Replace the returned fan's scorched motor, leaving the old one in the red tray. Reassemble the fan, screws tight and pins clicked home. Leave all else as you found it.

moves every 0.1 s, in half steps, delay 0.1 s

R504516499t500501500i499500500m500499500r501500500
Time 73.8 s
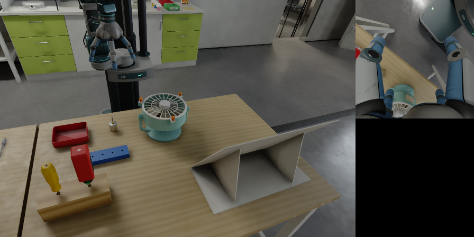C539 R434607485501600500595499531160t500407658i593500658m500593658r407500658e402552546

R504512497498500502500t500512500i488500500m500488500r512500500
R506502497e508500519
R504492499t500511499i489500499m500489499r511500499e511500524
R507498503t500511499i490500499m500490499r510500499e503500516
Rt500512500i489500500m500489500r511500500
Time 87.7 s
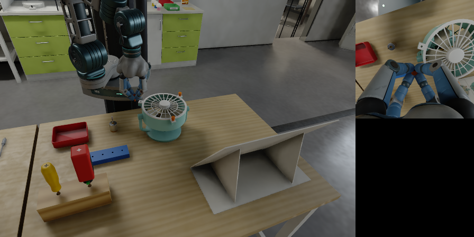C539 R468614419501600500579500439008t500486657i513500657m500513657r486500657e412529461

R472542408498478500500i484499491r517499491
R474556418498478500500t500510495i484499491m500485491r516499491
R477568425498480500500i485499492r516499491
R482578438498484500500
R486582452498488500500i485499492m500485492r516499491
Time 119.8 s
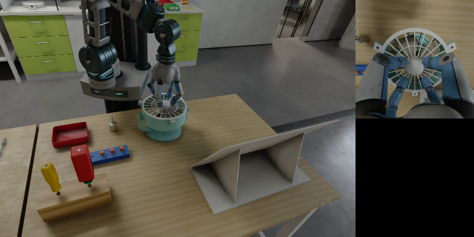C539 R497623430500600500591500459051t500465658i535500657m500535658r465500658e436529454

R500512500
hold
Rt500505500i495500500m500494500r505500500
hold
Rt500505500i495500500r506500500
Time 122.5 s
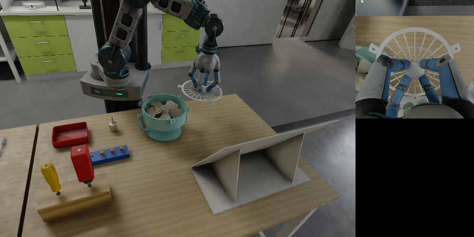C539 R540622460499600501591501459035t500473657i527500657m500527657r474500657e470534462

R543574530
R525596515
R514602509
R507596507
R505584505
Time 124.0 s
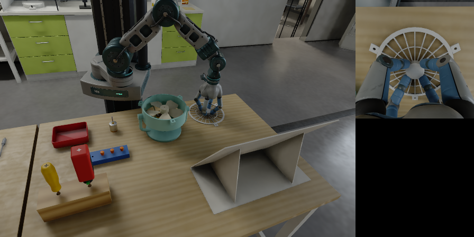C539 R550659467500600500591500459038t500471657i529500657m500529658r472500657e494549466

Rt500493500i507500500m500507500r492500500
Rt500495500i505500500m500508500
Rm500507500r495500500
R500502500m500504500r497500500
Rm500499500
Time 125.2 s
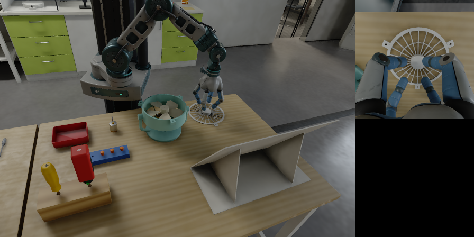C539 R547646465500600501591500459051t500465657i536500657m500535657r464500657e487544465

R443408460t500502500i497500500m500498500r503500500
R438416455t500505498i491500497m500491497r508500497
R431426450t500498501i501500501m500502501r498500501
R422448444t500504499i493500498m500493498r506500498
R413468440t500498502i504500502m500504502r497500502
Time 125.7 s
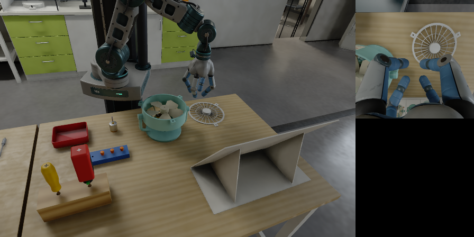C539 R530625453501600501591500459042t500468656i529500656m500529656r470500656e466533460

R408482435t500499501
R408488435
R408490435
R412492438
R429494451i501500500m500501500
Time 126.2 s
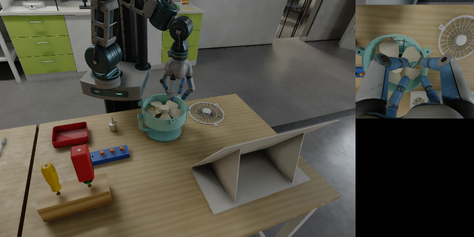C539 R506620436500600501591500459045t500468657i532500658m500532658r468500657e443529456

R450496465
R476498482
R491500494
hold
hold
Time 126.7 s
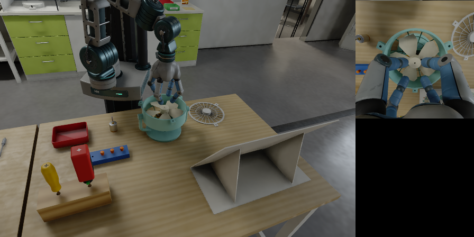C539 R497620429500600501591500459046t500468657i533500658m500533658r468500657e435529455

R502514502498488500500
R502532502498480500500
R502542500500480500500
R500544500500484500500
R500538500
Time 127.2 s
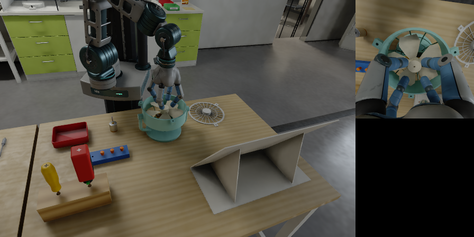C539 R497626429500600500596500471046t500468657i533500658m500533658r468500657e437529454

R500528500
R500516500
R500504500500500498500
hold
Rt500505500i495500500m500495500r505500500
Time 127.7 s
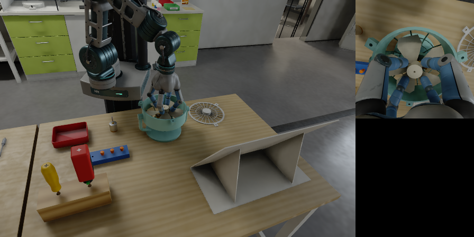C539 R497631429500600500596500473046t500468657i532500658m500533658r468500657e440530453

R500502500
Rt500505500i495500500m500495500r505500500
Rt500505500i495500500m500495500r505500500
Rt500505500i494500500m500495500r505500500
Rt500501500i494500500m500495500r505500500
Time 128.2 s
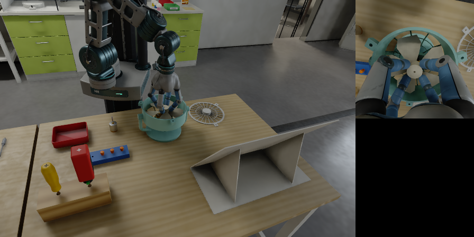C539 R497631430500600500596500473034t500474658i527500658m500526658r474500658e439530453

Rt500501499i498500499m500498499r502500499
Rt500506497i492500496m500492496r509500496
Rt500511496i485500493m500485493r515500493
Rt500513495i481500491m500481491r519500491
hold
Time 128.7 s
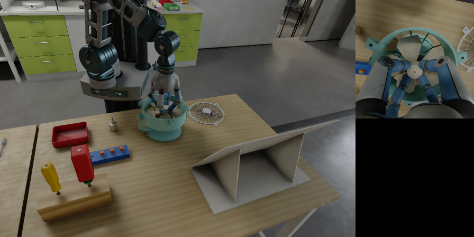C539 R497631430500600500596500473030t500475657i525500657m500524657r476500657e439530453

hold
R500480500
R500456500
R500442500
R506442499
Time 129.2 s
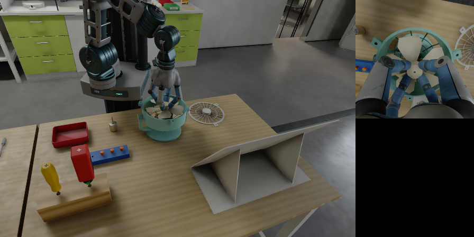C539 R497625430500600500596500473029t500476657i524500657m500524657r476500657e437529454

R533452490
R562466482
R587486475
R598502470
R602508470
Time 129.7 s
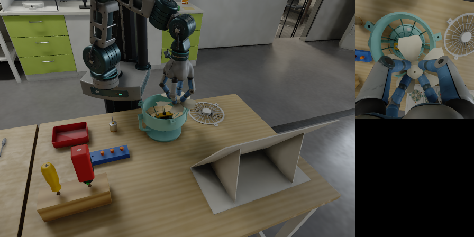C539 R511616425500600500596500473029t500476657i524500657m500524657r476500657e445530453

R602508470
R602508470
R602510470
R594522471
R579534476
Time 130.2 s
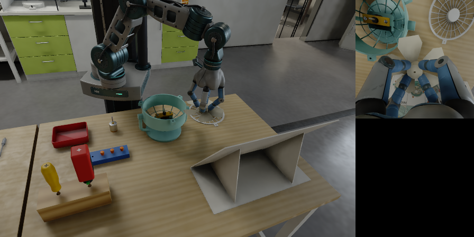C539 R538619417499600501596501473029t500476657i524500657m500524657r476500657e471539446

R548548486
R519558494e520526488
R504562499
R500562500
R500560502
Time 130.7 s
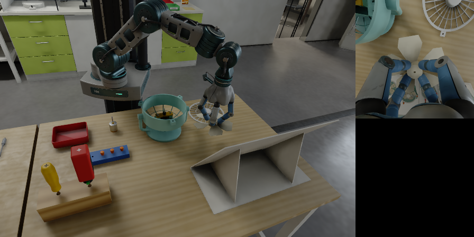C539 R547633414500600500596500473029t500476657i524500657m500524657r476500657e483549443

R500560500
R498560498
R498560500
R500556500
R500550500
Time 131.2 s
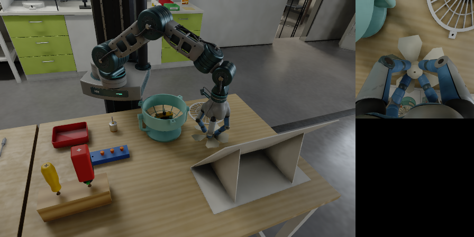C539 R547649414500600500596500473029t500476657i524500657m500524657r476500657e486553441

R500540500
R500526500
R500510500
Rt500508497i487500495m500486494r514500494
Rt500503499i496500498m500495498r505500498
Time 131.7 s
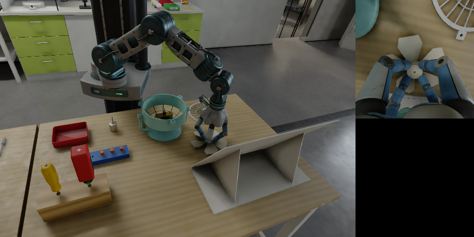C539 R547657414500600500596500473029t500476657i524500657m500524657r476500657e489557440

R500502500t500499500i501500500m500501500r499500500
Rt500497500i503500500m500503500r497500500
Rt500495500i505500500m500505500r495500500
Rt500494500i506500500m500506499r494500499
Rt500494501i507500501m500504500
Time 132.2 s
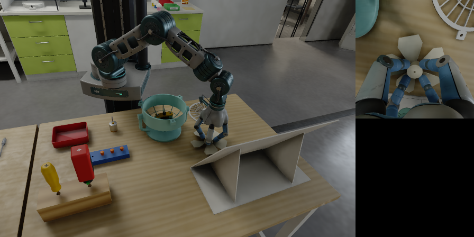C539 R547657414500600500596500473037t500472657i528500657m500528657r472500658e489557440

Rt500495501i506500501r498500500
Rt500496500
Rt500497500
hold
Rt500501499i498500499m500497499r503500499
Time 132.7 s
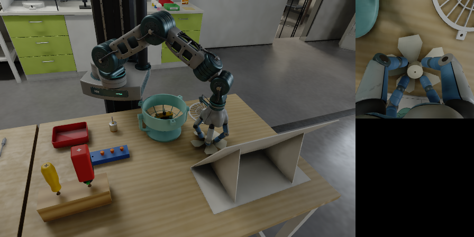C539 R547657414500600500596500473047t500465657i533500657m500531657r469500657e489557440

Rt500507498i491500497m500491497r509500497
R500498500t500511496i484500494m500485494r515500494
R500480500t500511496i483500493m500484493r516500493
R500454500t500497503i506500503m500508503r492500503
R500424500t500494504i508500504m500512504r490500504
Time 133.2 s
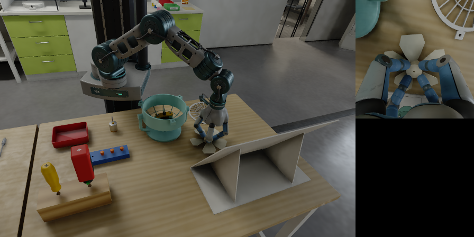C539 R547654414500600500596500473029t500473655i525500654m500522654r477500655e488556440

R498404502t500494503i509500503m500513504r489500503
R487400505t500498500i504500501m500505501r495500501
R469404510500502502500t500505500i496500500m500496500r504500500
R446416517500504502500t500513500i487500500m500487500r513500500
R429432522500506502500t500512500m500487500r513500500
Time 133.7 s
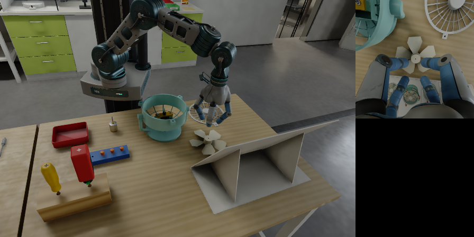C539 R542630416501600500596499472041t500471658i530500658m500531658r469500658e480546443

R415454525500508500500t500504498i494500498m500494498r506500498
R406476529500508500500t500502499i497500499m500497499r503500499
R398486532500508502500t500501500i498500500m500498500r502500500
R398490532502508502500
R400490532502508502500
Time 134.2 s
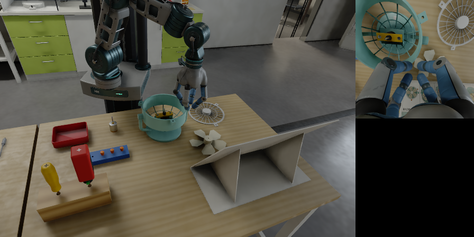C539 R518620423501600499594499465021t500480657i520500657m500520657r480500657e457534449

R402490530502508502500
R420492526502506502500
R443496519502504502500
R467498510
hold
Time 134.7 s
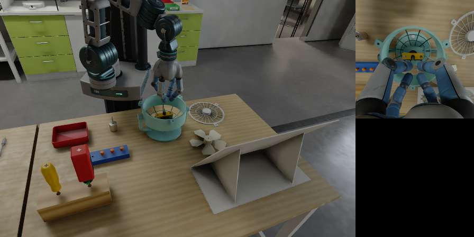C539 R498618429501600500592499460020t500480657i520500658m500520657r480500658e435529455

hold
R502500500500502502500
R500500500
R500502500
R500518498
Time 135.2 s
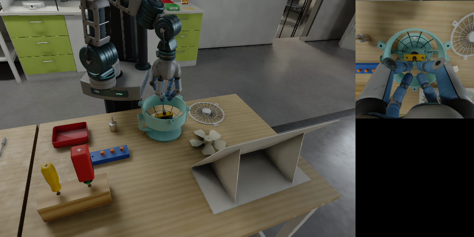C539 R497618430500600500591500460020t500480657i520500658m500520657r480500658e434529455

R500538498
R500556500
R500564500
R498560500
R498548500
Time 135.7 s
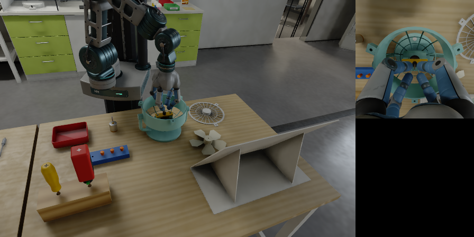C539 R497631429500600500591500460020t500480657i520500658m500520657r480500658e439529453

R500534500
R500522500
R500512500
hold
hold
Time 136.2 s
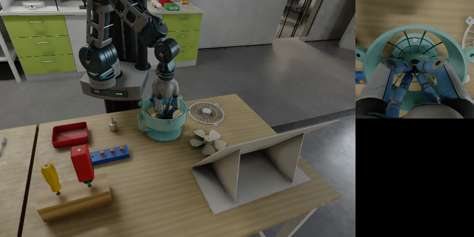C539 R497637429500600500591500460020t500481657i519500657m500520658r480500658e443530452

Rt500505500i495500500
hold
Rt500505500i495500500
Rt500505500i495500500
Rt500502499i497500498m500496498r504500498
Rt500504497i493500496m500491496r510500496
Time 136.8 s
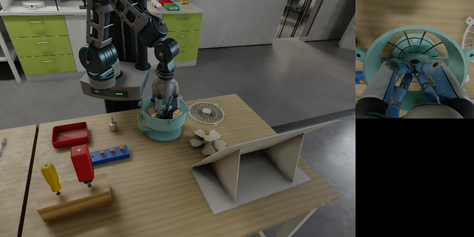C539 R497637429500600500591500460014t500486658i515500658m500520658r480500658e442530452

Rt500505496i490500494m500489495r511500495
hold
Rm500493497r506500497
Ri492500496
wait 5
Rt500502499i496500498m500497498r503500498
Rt500499500i499500500m500500499r499500500
Rt500498500i502500500m500502500r498500500
Rm500502500r498500500
R500490498i502500500
R500468500
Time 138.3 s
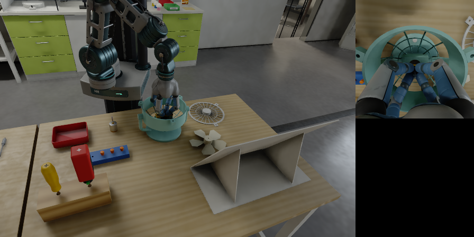C539 R497638429500600500591500460013t500485656i515500656m500517656r484500656e443530452

R500444500m500498500r501500500
R502424500t500498500i502500500m500499500r500500501
R502424500t500497501m500501501r499500501
R500442500t500497501i502500501r498500501
R500466500i502500501m500502502r498500501
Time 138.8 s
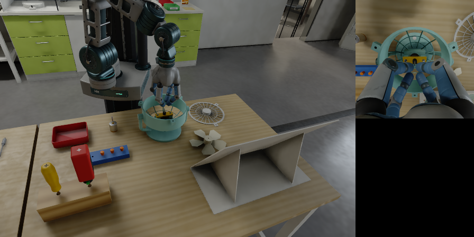C539 R497623429501600500591499460015t500483656i517500657m500517656r483500656e436529455

R500484500m500502501
hold
Rt500499500
hold
R500502502
hold
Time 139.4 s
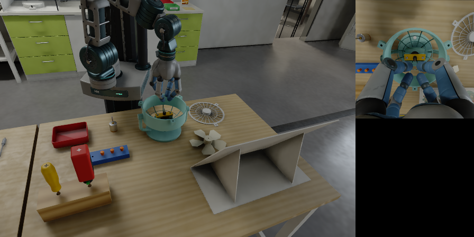C539 R497618429500600500591500460020t500481657i519500657m500519657r481500657e434529455

hold
hold
R500520500
R500544500
R500560500
R500564500
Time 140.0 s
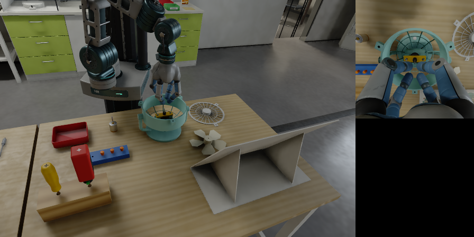C539 R497623429500600500591500460020t500480657i519500657m500519657r481500657e436529454

R500558500
R500546500
R498532500
R500520500
R500510500
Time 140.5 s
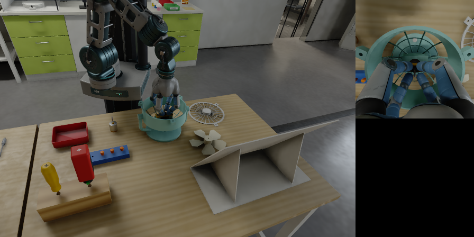C539 R497637429500600500591500460020t500480657i519500657m500519657r481500657e442530452

hold
hold
Rt500504500i496500500m500496500r504500500
hold
Rt500504500i496500500m500496500r504500500
Rt500504500i496500500m500496500r504500500
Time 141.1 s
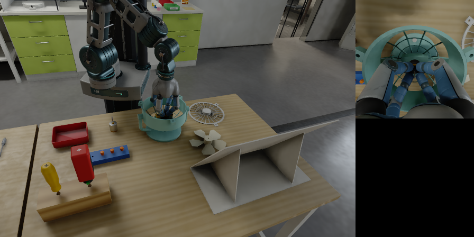C539 R497637429500600500591500460014t500483657i516500657m500517657r484500657e443530452

Rt500504500i496500500m500496500r499500500
Rt500500499i499500500m500499500r501500500
Rt500503498i495500497m500495497r506500497
Rt500506496i490500494m500490494r512500494
hold
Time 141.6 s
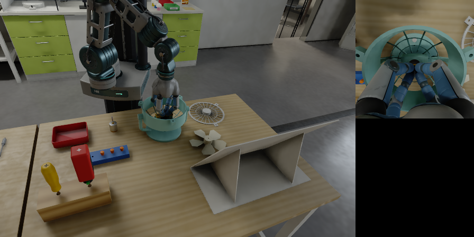C539 R497637429500600500591500460010t500485657i514500657m500514657r485500657e443530452

Rr510500495
hold
Rt500505498
hold
R498492500
R498472500500500502500
R500452500
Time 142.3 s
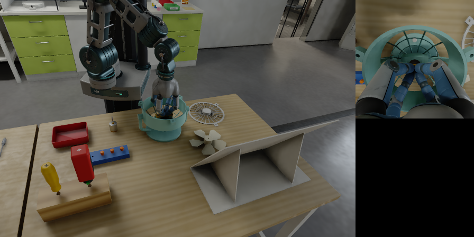C539 R497637429500600500591500460008t500486657i513500657m500513656r486500657e442530452

R500444500
R496446489
R490452467
R480466441
R471486416
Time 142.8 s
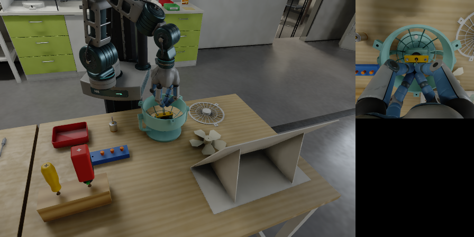C539 R496624426500600500592500460008t500486657i513500657m500513656r486500657e436529454

R467500403
R466504399e500512457
R466510399
R467522403
R470538412
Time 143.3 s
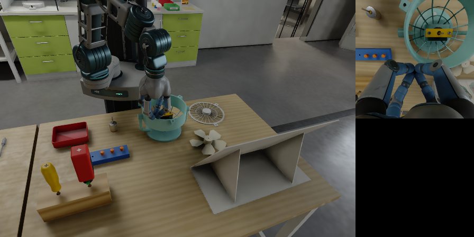C539 R488623402499600501592501460008t500486657i513500657m500513656r486500657e436532444

R475556425
R479564443
R489562465
R495560485
R497560496
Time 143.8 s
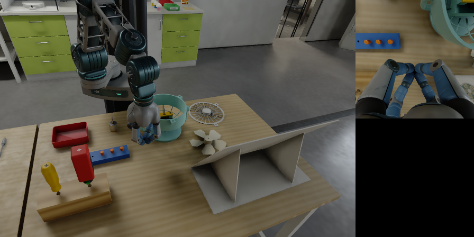C539 R482637384499600501592501460008t500486657i513500657m500513656r486500657e440538432

R500560500
R500560502
R500558502
R500556502
R500546500
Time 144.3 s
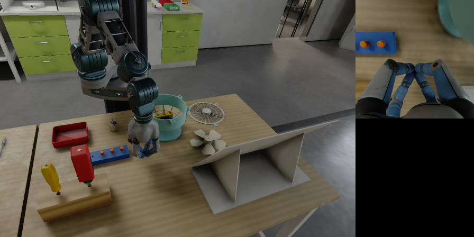C539 R481653383499600500591501460008t500486657i513500657m500513656r486500657e445543426

R500532500
R500518500
hold
Rt500503499i496499498m500496498r505499498
Rt500501500i499500500m500499500r501500500
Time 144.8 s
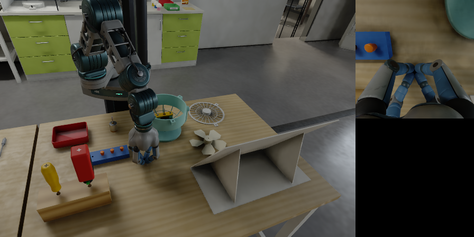C539 R481660383499600500591501460008t500486657i513500657m500513656r486500657e448546423

Rt500498500i502500500m500502500r498500500
Rt500497500i503500500m500503500r497500500
hold
hold
Rt500499500i502500500m500502500r498500500
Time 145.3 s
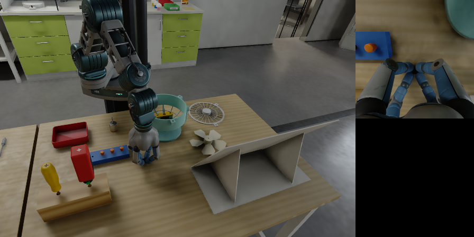C539 R481660383499600500591501460014t500483657i516500657m500516657r483500657e447546423

Rt500498500
Ri502500500m500502500r498500500
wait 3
R500474500
R500444500
R500416500
R500402500
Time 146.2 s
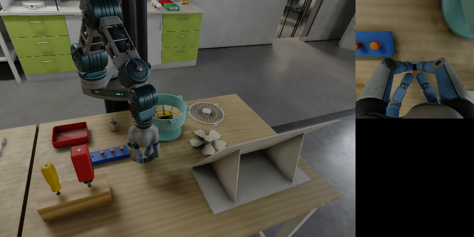C539 R481655383500600500591500460019t500481657i519500657m500519657r481500657e446543425

R500394500
R498392498
R493398493500506500500
R487406486500514500500t500493500i507500500m500507500r493500500
R482420479500524502500t500481500i519500500m500519500r481500500
